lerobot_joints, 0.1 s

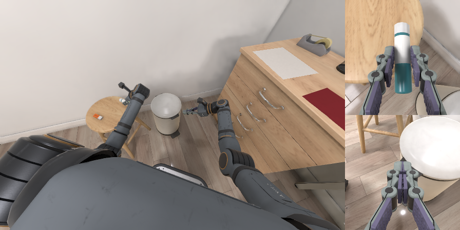R joints 32 -10 48 50 -84 82, 543 76 473, -9 85 -52, 99 11 0, 0. L joints 6 17 99 -28 -97 -103, 471 458 517, 9 70 -71, 99 -12 1, 24. Torso joints 383. Camera 119 23 1103, 50 17 -85, 32 -95 0
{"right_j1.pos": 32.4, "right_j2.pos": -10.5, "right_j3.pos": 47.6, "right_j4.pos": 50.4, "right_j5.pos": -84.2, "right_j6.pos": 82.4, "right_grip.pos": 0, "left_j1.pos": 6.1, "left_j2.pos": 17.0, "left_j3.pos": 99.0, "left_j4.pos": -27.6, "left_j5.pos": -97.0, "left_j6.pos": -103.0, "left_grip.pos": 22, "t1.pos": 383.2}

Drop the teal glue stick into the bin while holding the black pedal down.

{"right_j1.pos": 32.4, "right_j2.pos": -10.5, "right_j3.pos": 47.6, "right_j4.pos": 50.3, "right_j5.pos": -84.2, "right_j6.pos": 82.4, "right_grip.pos": 0, "left_j1.pos": -1.5, "left_j2.pos": 15.7, "left_j3.pos": 105.3, "left_j4.pos": -24.8, "left_j5.pos": -82.9, "left_j6.pos": -114.6, "left_grip.pos": 17, "t1.pos": 383.1}
